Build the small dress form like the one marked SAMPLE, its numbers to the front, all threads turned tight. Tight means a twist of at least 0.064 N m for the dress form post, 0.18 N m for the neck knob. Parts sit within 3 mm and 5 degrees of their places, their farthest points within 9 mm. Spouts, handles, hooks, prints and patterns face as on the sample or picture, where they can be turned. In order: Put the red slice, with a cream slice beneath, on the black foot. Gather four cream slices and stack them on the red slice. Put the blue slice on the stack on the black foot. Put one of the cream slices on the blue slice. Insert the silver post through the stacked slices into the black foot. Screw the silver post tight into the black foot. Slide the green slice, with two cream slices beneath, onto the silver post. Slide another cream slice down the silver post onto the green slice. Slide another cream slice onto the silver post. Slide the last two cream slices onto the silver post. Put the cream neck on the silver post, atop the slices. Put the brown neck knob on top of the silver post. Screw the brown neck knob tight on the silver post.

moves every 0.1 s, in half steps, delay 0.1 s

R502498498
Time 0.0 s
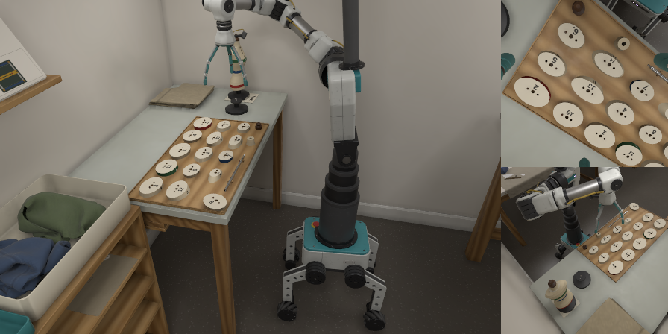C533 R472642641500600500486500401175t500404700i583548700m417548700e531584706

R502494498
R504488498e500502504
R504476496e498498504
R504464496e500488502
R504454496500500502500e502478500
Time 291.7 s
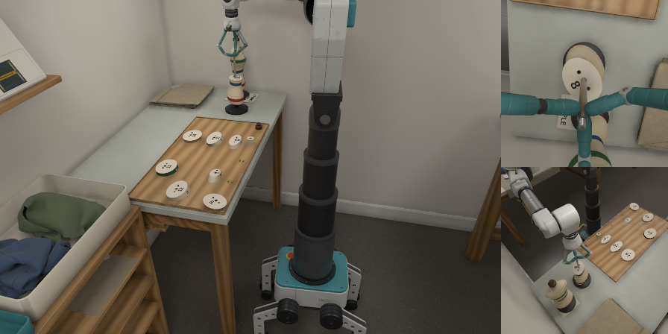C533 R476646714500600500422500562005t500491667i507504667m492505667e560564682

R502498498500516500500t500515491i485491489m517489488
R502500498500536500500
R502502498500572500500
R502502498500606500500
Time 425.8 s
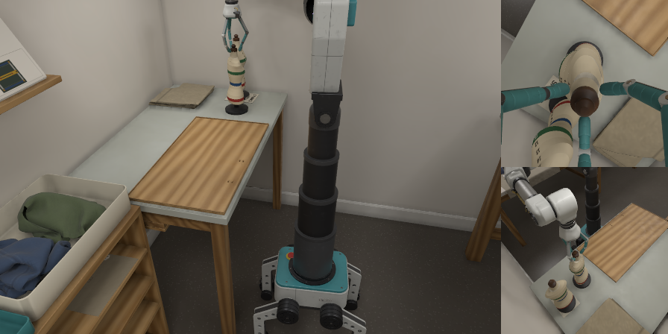C533 R477632714500600500402500517042t500473699i524514699m476514700e562559682

R502496496500454500500
R502496496500410500500
R502498498500376500500
R502498498500362500500
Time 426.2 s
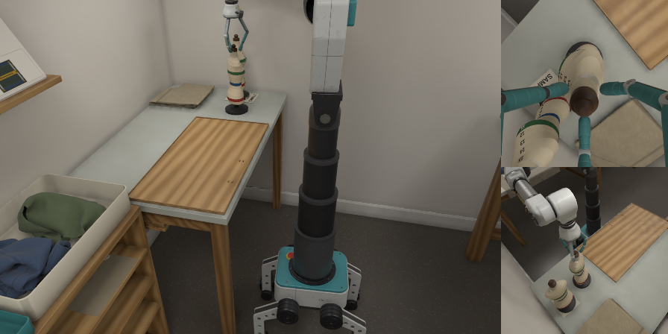C533 R477631714500600500402500478043t500472700i524514699m476514700e561560682

R502498498500356500500
R504496496502354500500
R504496496502352500500
R504496496502352500500
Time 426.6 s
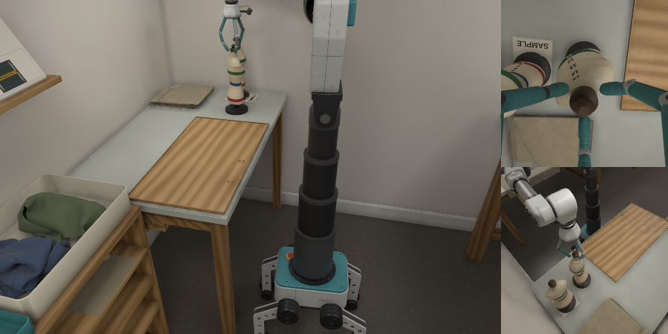C533 R477632714500600500449500414043t500472700i524514699m476514700e562560682

R502496496500352500500
R502496498500352500500
R502496498500352500500
R502498498502354500500
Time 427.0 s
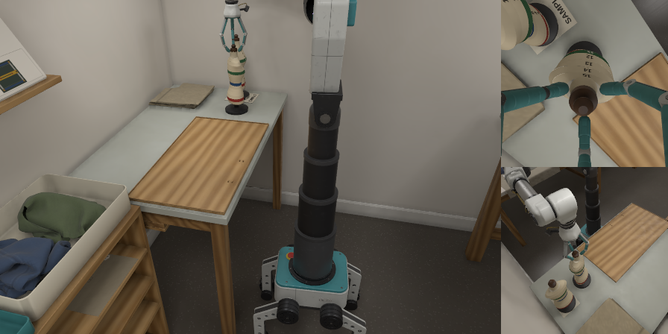C533 R477631714500600500529500404043t500472700i524514699m476514700e561560682

R502498496502354500500
R502496496500352500500
R502496496500352500500
R502496496500352500500
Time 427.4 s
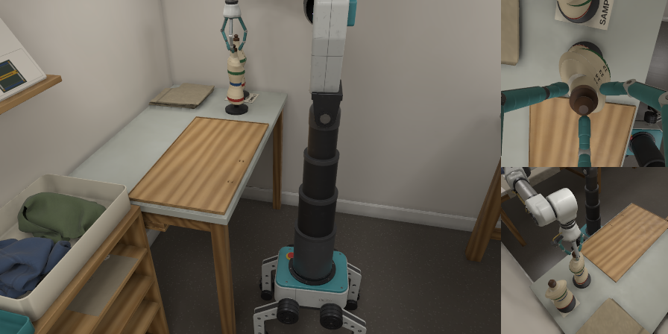C533 R477631714500600500590500457043t500472700i524514699m476514700e561560682

R502496496500354500500
R502496498500354500500
R502498498500352500500
R502498498500352500500
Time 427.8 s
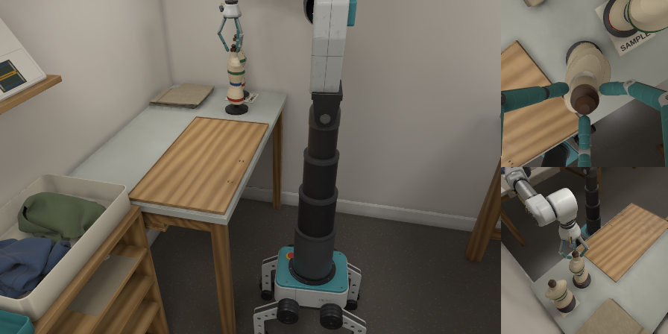C533 R477631714500600500593500537043t500472700i524514699m476514700e561560682

R502498496500352500500
R502496496500352500500
R502496496500352502500
R502496498500354502500
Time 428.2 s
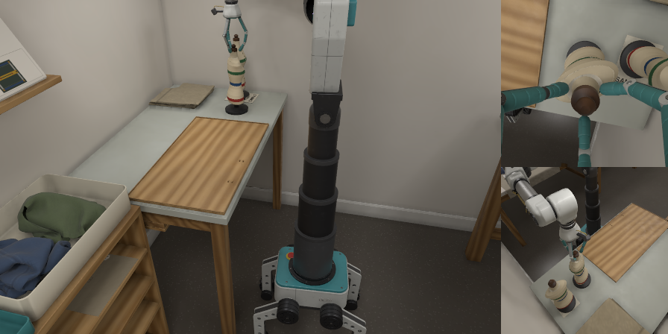C533 R477632714500600500535500594043t500472700i524514699m476514700e561560682

R504496498500354500500
R504496496502354500500
R502496496502352500500
R502496496500360500500
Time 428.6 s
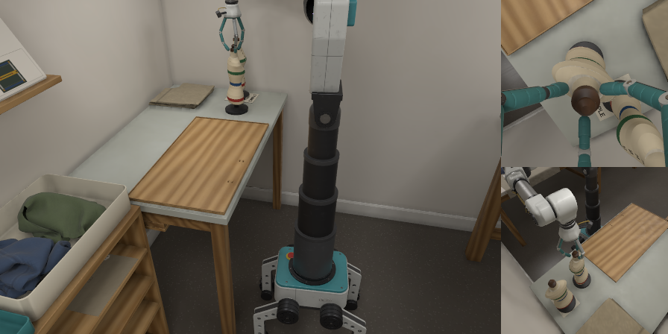C533 R477632714500600500455500590043t500472700i524514699m476514700e562560682

R502496498500398500500
R502498498500442500500
hold
Rt500504500i498499501m503498500
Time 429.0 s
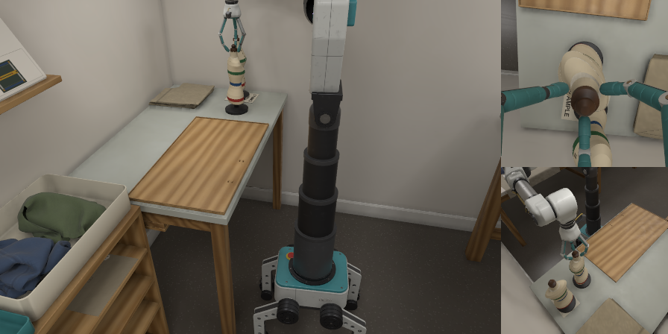C533 R477632714500600500421500561043t500472700i524514699m476514700e561560682

Rt500509500i493496501m508496500
Rt500513500i490494500m511494500
Rt500507500i493496500m506496500
Rt500506498i493495497m507495497
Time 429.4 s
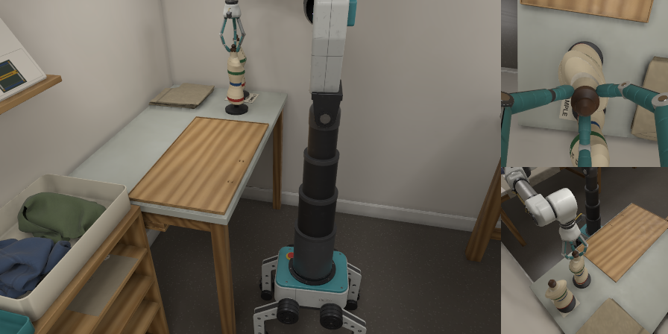C533 R477631714500600500421500561030t500480701i519511701m481511701e561560682

Rt500511494i485491493m515491493
R502498496500508500500t500516493i479488491m521487491
R502496496500546500500
R502494496500590500500t500516495
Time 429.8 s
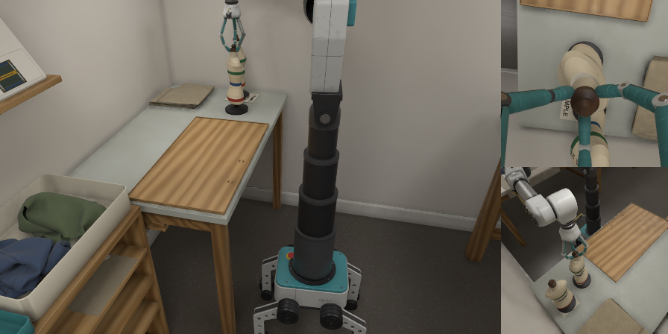C533 R477632714500600500425500566028t500480699i518510699m482511699e561560682

R502494496500624500500t500516495
R502494496500640500500i479489492m521486492
R504494496500646500500t500517494i478488491m521486491e498496502
R504494496500648502500
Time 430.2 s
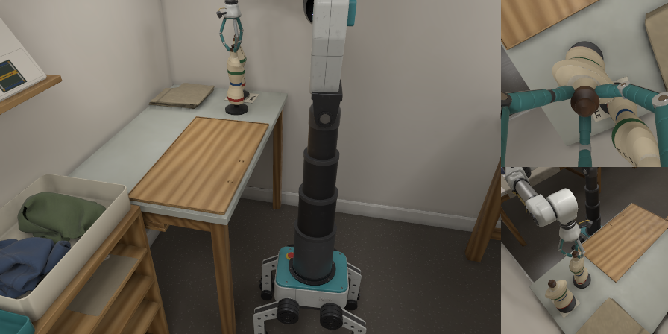C533 R477632714500600500478500597028t500480699i518510699m482511699e561560682

R504494496500648502500t500517495
R504494496500648502500m521485491
R502494496500648500500
R502494496500648500500
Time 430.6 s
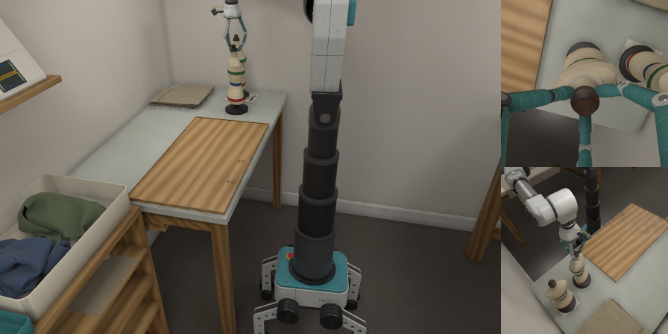C533 R477632714500600500565500576028t500480699i518510699m483511699e562559682

R502496496500646500500i477490491
R504494496500646500500
R504494496500648500500
R504494496500648500500
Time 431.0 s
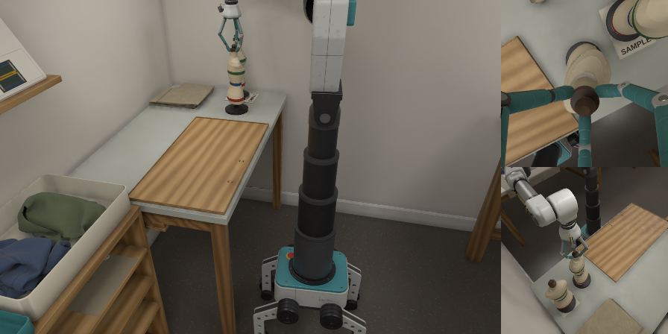C533 R477632714500600500600500504028t500480699i518510699m483511699e561560682

R504494496500648502500
R504494496500648502500
R504494496500648500500
R504494496500648500500
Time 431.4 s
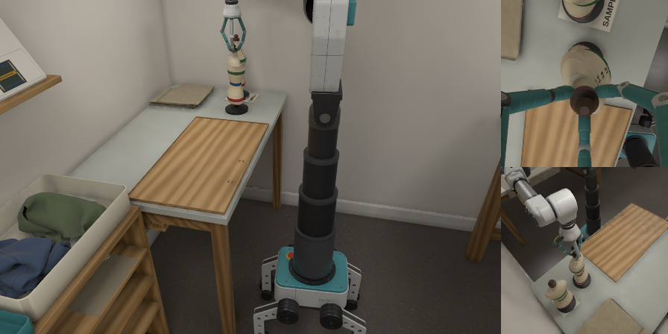C533 R477632714500600500570500429028t500480699i518510699m482510699e562560682

R502496496500648500500
R504494494500648500500
R504494494500646500500
R502494496500646500500
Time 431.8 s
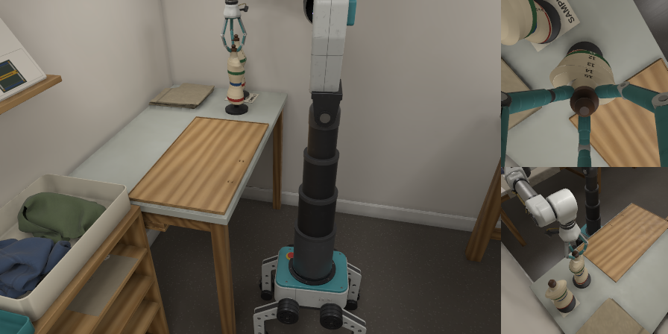C533 R477632714500600500495500400028t500480699i517510699m482510699e562560682

R502494496500648500500
R502494496500648500500
R502494496500648500500
R502494496500648502500
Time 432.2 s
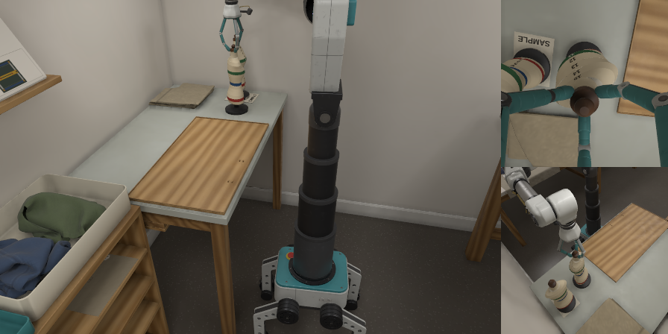C533 R477632714500600500423500436028t500480699i517510699m482510699e561560682

R502494496500648502500
R504494496500640500500
R504494496500602500500
hold
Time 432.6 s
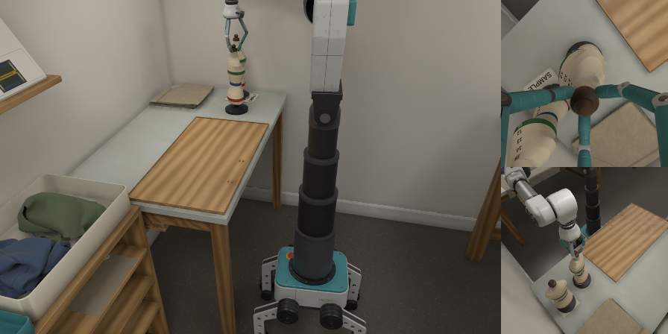C533 R477632714500600500400500507028t500480699i517510699m482510699e561560682

hold
Ri479489492m521485491
hold
R502494496
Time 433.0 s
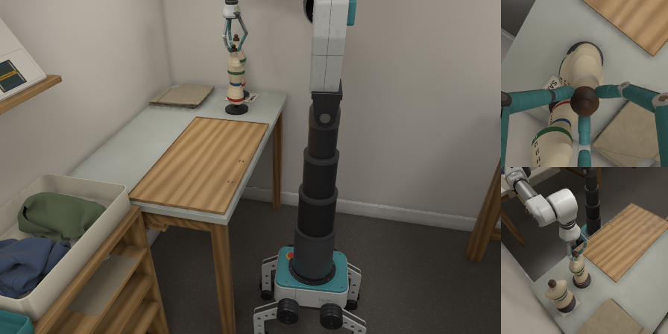C533 R477632714500600500401500517028t500480699i517511699m482510699e562560682

Rt500509497i489495496m511492496
Rt500501500i499500500m500500501
Rt500499500i501500500m499500500
Rt500498500i501501500m499501500
Rt500498500i502501500m499501499
Rt500498500i502501500m498501500
Rt500496500i504502500m497502500
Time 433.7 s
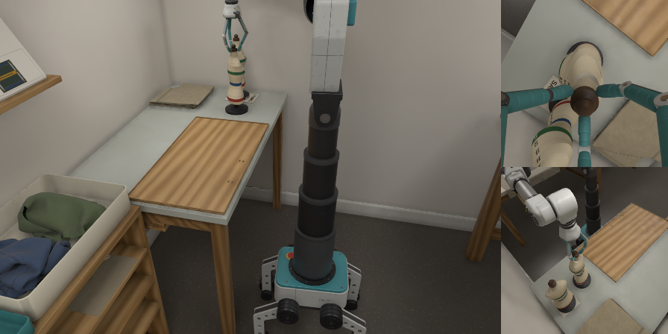C533 R477632714500600500401500517035t500477699i520512699m479512699e561560682

Rt500496500
Rt500497500i503501500m498501500
hold
R502498498500476500500
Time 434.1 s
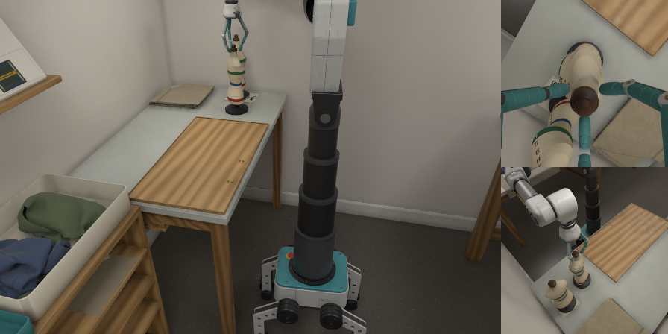C533 R477632714500600500401500517042t500473699i524514699m476514700e561560682

R502498498500432500500
R502498496500392500500
R504496496500368500500
R504496496500358500500
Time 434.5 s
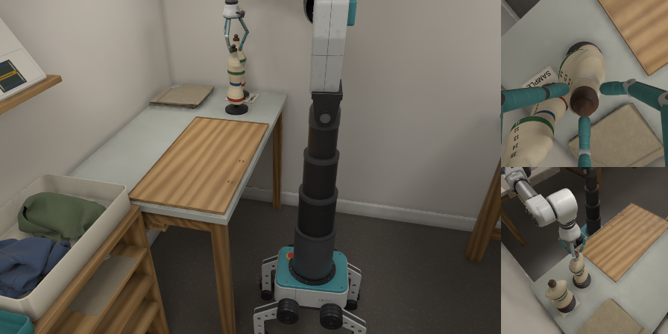C533 R477632714500600500405500469042t500473699i524514699m476514700e561560682

R502496498500354500500
R502496498502352500500
R502496496502352500500
R502496496502352500500
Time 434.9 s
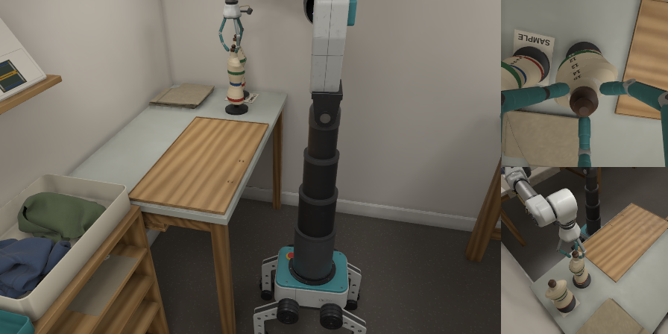C533 R477632714500600500458500409042t500473699i524514699m476514700e561560682

R502496496500354500500
R502496498500354500500
R502498498500354500500
R502498498500352500500
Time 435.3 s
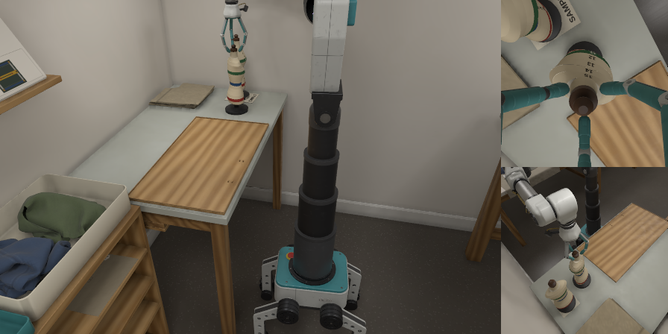C533 R477632714500600500538500408042t500473699i524514699m476514700e561560682

R502496496500352500500
R502496496500352500500
R502496496500352500500
R502498496502354500500
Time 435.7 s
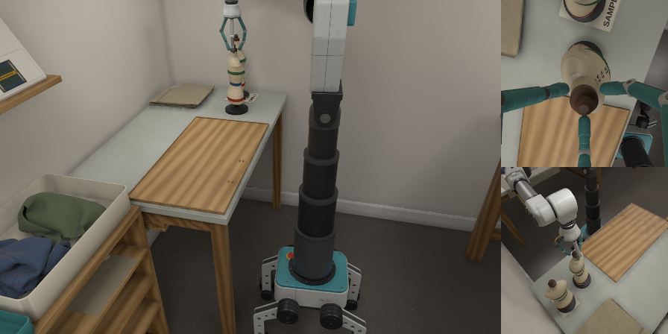C533 R477632714500600500594500466042t500473699i524514699m476514700e561561682

R502498496502354500500
R502496498500352500500
R504496498500352500500
R502496498500352500500
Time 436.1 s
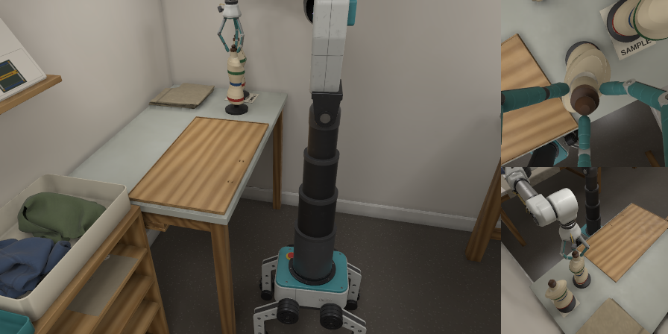C533 R477632714500600500589500546042t500473699i524514699m476514700e561561682

R502496496500354500500
R502496496500354500500
R502496496500352500500
R502498496500352500500
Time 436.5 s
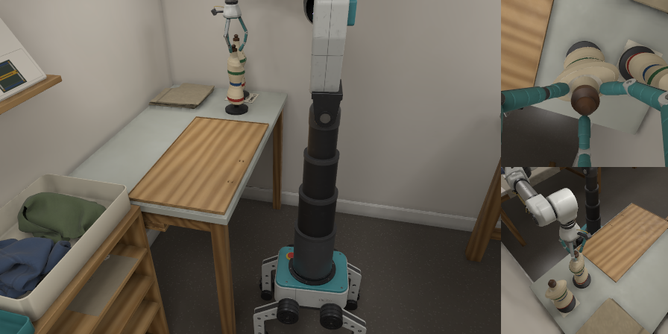C533 R477632714500600500526500597042t500473699i524514699m476514700e561561682

R502496498500352500500
R502496498500354500500
R502496498500354500500
R502498496500378500500
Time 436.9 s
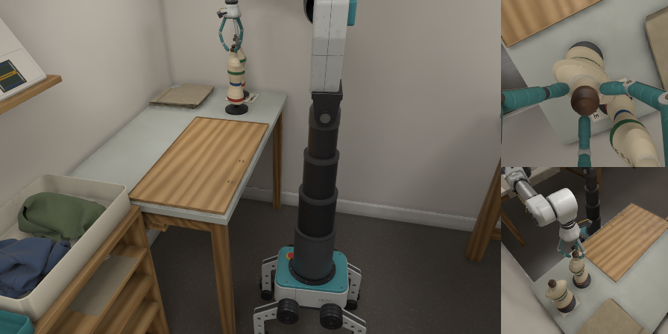C533 R477632714500600500447500585042t500473699i524514699m476514700e561561682

R502498496500422500500
R504496496500462500500
hold
Rt500505500i495497500m505497500
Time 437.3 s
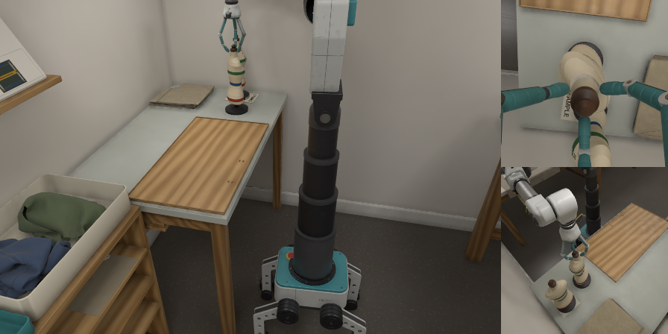C533 R477632714500600500421500562042t500473699i524514699m476514700e561561682

Rt500510500i490494500m510494500
Rt500511500i490494500m511494500
Rt500502500i499500499m502499499
Rt500504498i491495496m510495496
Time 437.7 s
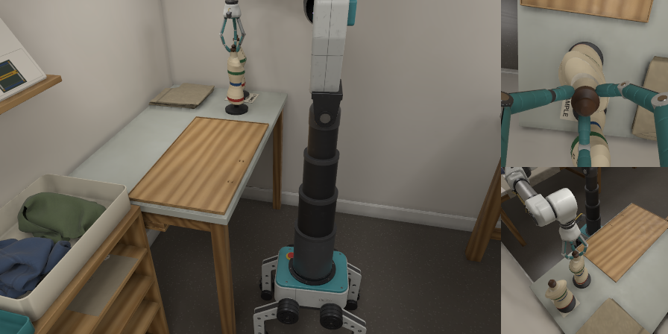C533 R477631714500600500421500562030t500480700i519511700m480511701e561561682

Rt500511495i482490492m519490492
Rt500516494i477487491m524487490
Rm523487491
R502496496500524500500
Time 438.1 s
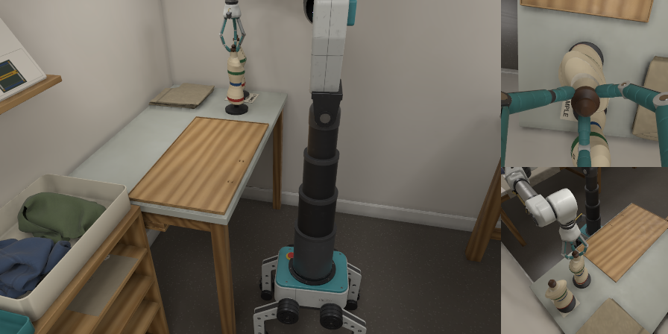C533 R477632714500600500421500562028t500481698i518510699m481510699e561561682

R502496498500568500500
R502496496500608500500
R502496496500634500500
R502496496500644500500t500509498i483493495m515491495
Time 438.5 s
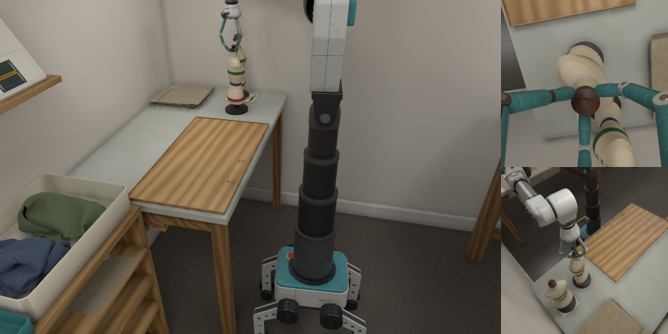C533 R477632714500600500459500591028t500481698i519510699m482511699e561561682

R502496498500646500500
R502496498500646500500
R502496496500648500500
R504496496500648500500
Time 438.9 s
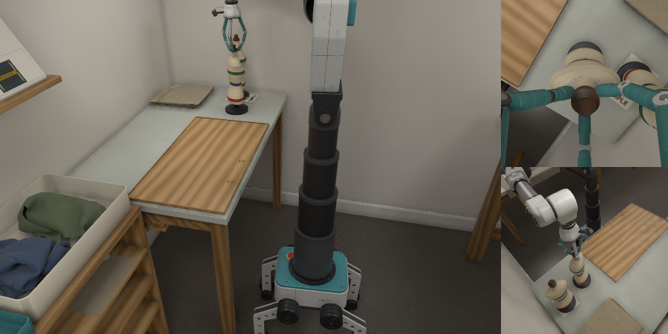C533 R477632714500600500539500592028t500480699i519510699m482511699e561561682

R504496496502648500500
R504496498502648500500
R504496496500648500500t500512496i480493494m517490494e498496502
R504496496500648502500t500514496i478492493m519489493
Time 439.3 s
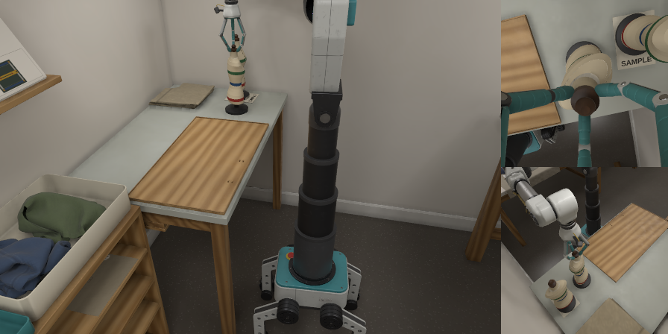C533 R477632714500600500594500533028t500480699i519509699m482510699e561561682

R504496496500648502500t500516495i475491492m521487492
R504496496500648500500
R504496496500648500500
R504496496500646500500m522488492
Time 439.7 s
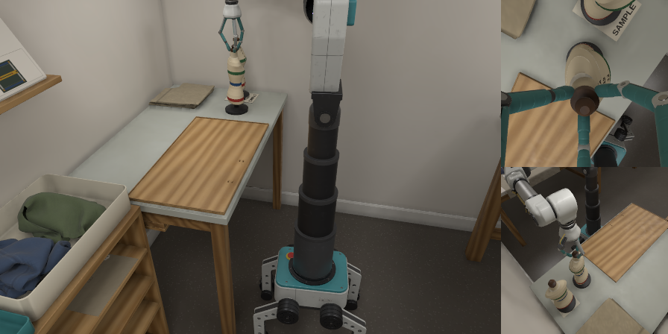C533 R477632714500600500588501453028t500480699i518510699m482510699e562560682

R504496496500646500500
R504496496500648500500
R504496494498648500500
R504496494500648500500
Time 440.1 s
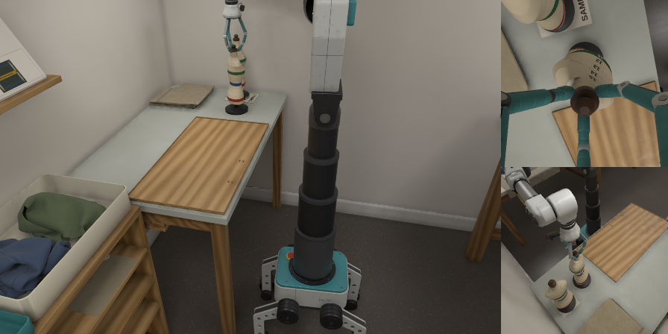C533 R477632714500600500525500403028t500480699i518510699m481509699e561560682

R502496494500648500500
R502496494500648500500i478491492m523489491
R502496494500648502500
R502496496500648502500
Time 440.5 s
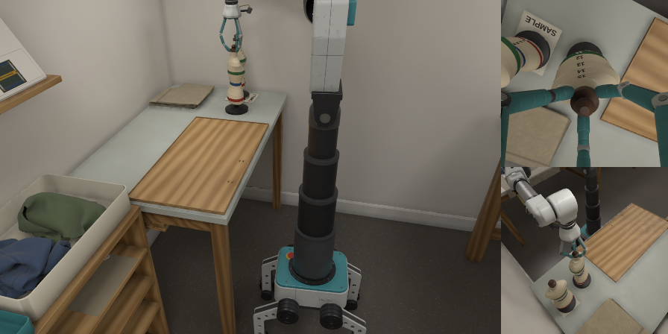C533 R477632714500600500445500416028t500480699i518510699m481510699e561560682

R502496496500646502500
R502496496500646500500
R502496496498648500500
R502496496500624500500
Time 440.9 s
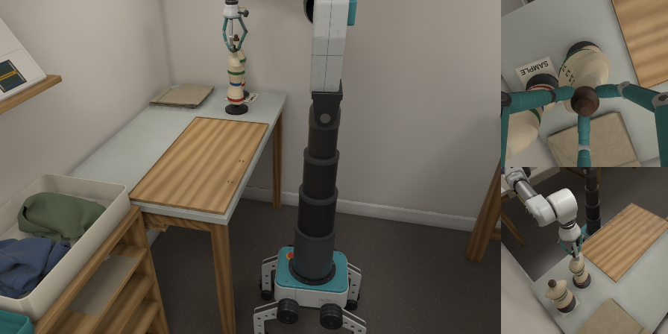C533 R477632714500600500401500483028t500481698i518510699m481510699e561561682

R502496496500580500500
hold
hold
hold
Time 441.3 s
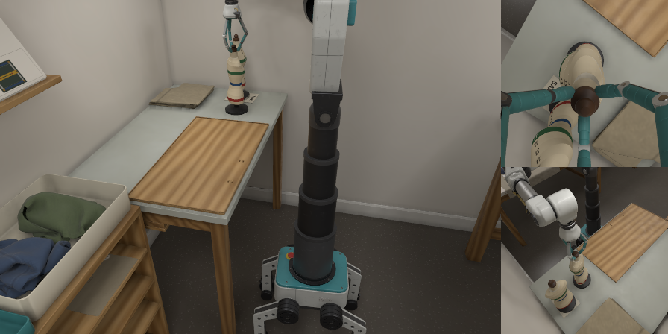C533 R477632714500600500402500518028t500481698i518510699m481510699e561561682

hold
Rt500511496i483492494m518492494
Rt500504499i494497498m506497498
Rt500499500i501500500m499500500
Rt500499500i501501500m499500500
Rt500498500i501501500m499501500
Rt500498500i502501500m499501500
Rt500495500i504502500m496503500
Ri504502500
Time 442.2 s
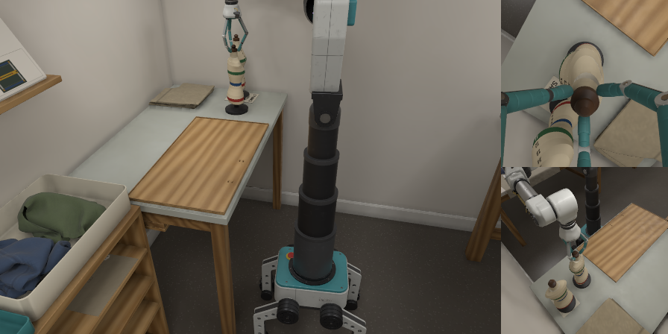C533 R477632714500600500402500518034t500477699i521512699m479512700e561561682

Rt500497501m498502500
Rt500498501i501501500
R502498496500492502500
R502496496500454502500
R502496498500410500500
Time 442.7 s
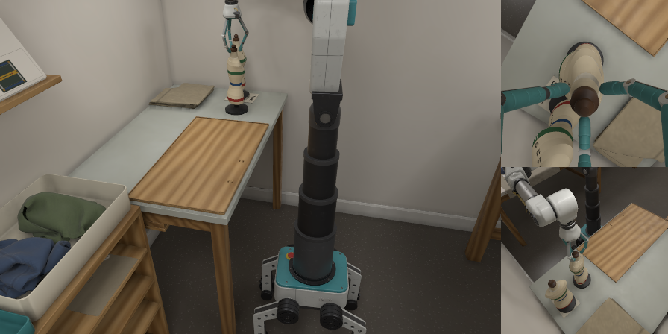C533 R477632714500600500401500515043t500472700i524514699m476514700e562561682

R504496498500376500500
R502498498500360500500
R502498496502356500500
R502496496502354500500
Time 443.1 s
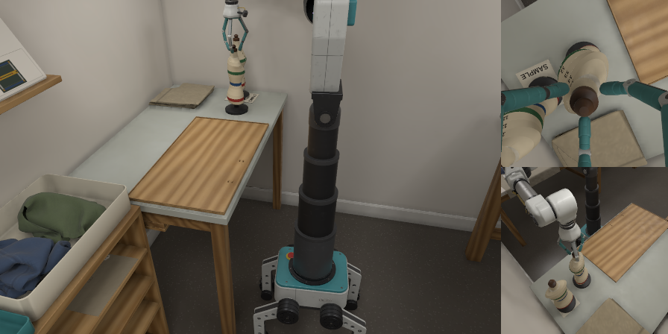C533 R477632714500600500413500451043t500472700i524514699m476514700e561561682

R504496496502352500500
R504496498500352500500
R502498498500352500500
R502498498500354500500
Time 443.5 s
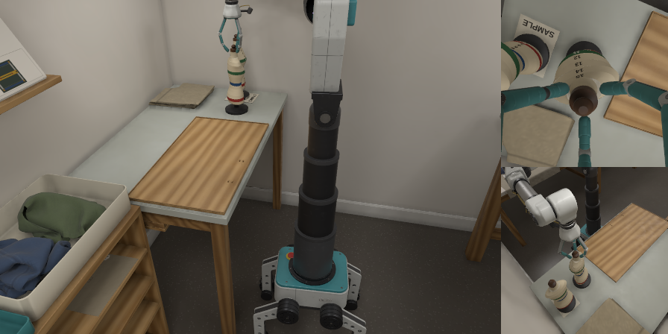C533 R477632714500600500477500403043t500472700i524514699m476514700e561561682

R502498496502352500500
R502496496502352500500
R502496496502352500500
R502496496500354500500
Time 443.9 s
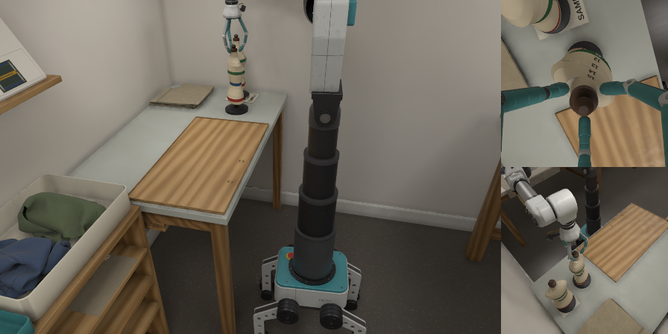C533 R477632714500600500557500418043t500472700i524514699m476514700e561561682

R502498496500354500500
R502496498500352500500
R502496498500352500500
R502496496500352500500
